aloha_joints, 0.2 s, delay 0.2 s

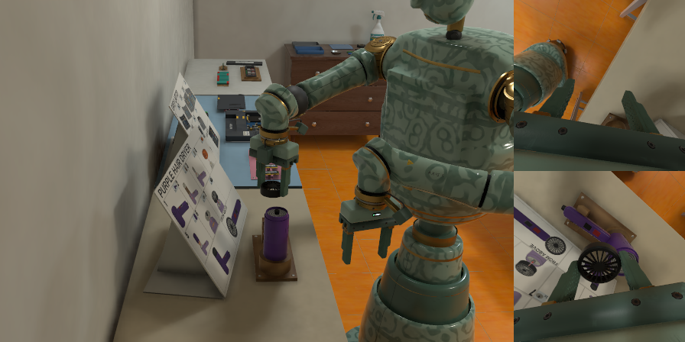R joints 74 8 -59 75 115 -141 86, 533 -51 206, 0 -1 -100, -40 92 0, 58. L joints 74 46 -71 102 115 -117 -9, 479 238 168, 0 0 -100, 98 -19 0, 72. Torso joints 357. Base. Camera 1128 947 780, -44 -80 -42, -88 48 2
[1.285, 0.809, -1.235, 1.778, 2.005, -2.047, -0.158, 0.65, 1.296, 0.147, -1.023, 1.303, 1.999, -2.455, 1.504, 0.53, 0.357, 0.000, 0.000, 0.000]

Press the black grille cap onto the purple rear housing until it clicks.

[1.285, 0.809, -1.235, 1.778, 2.005, -2.047, -0.158, 0.65, 1.304, -0.026, -0.993, 1.090, 1.827, -2.368, 1.387, 0.45, 0.356, 0.000, 0.000, 0.000]
